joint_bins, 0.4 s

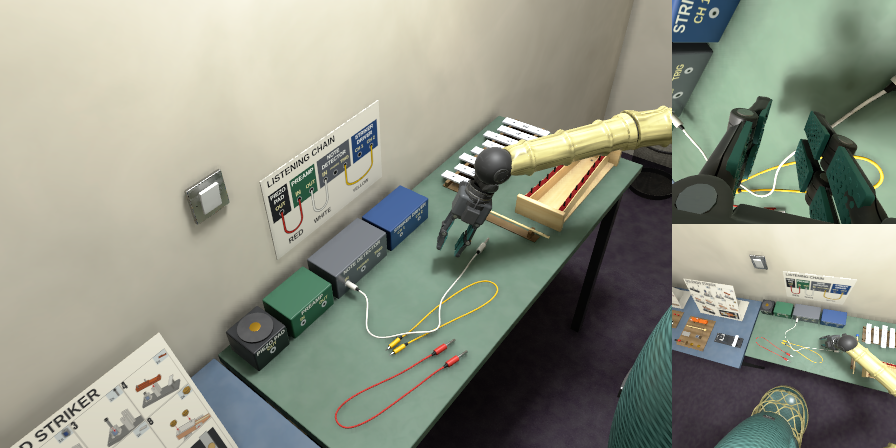R joints 88 64 88 118 -91 -62 115, 692 -228 86, 23 35 -91, -84 -41 -36, 36. Torso joints 570. Camera 143 692 1133, 53 -52 -67, -75 -66 -9

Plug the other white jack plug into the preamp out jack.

135 130 117 127 120 76 187 81 133
